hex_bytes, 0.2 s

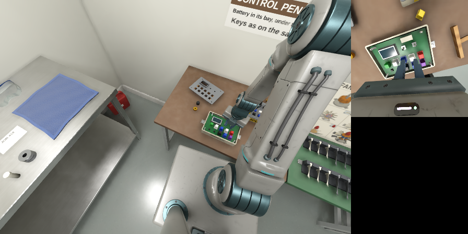R 289 694 324, 0 100 0, 77 0 -63, 20. Base. Camera 785, 0 88 47, 100 0 0

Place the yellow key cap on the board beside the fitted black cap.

9A78907ED8028029C3D0F800800800
